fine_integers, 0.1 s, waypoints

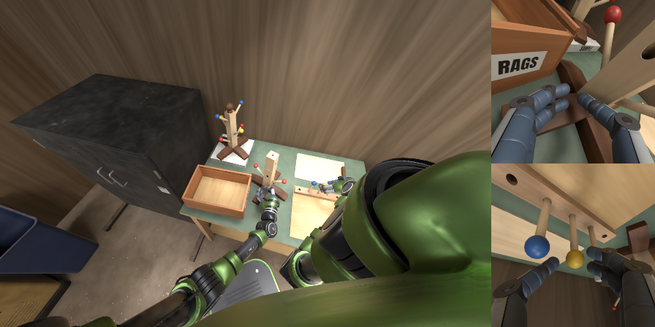R 341 -568 135, 56 7 -82, -12 99 0, 36, tips 0 -27 145, 12 26 146, -12 26 146. L 467 -272 62, 91 -10 -40, 10 -89 45, 10, tips 0 14 145, 12 -13 147, -12 -13 147. Camera 98 -27 882, 56 -22 -80, -36 -93 0
34146,-56791,13515,-1602,25357,447,3621,0,-2741,14543,1152,2613,14624,-1151,2567,14606,46695,-27230,6240,23300,4796,14801,968,0,1398,14514,1151,-1285,14682,-1152,-1275,14688

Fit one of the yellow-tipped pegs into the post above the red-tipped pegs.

34309,-56923,13239,-1487,25388,593,3648,0,-2734,14547,1152,2540,14641,-1151,2579,14600,46595,-26994,5251,23265,4834,14690,1767,0,1422,14523,1151,-1279,14618,-1152,-2657,15019
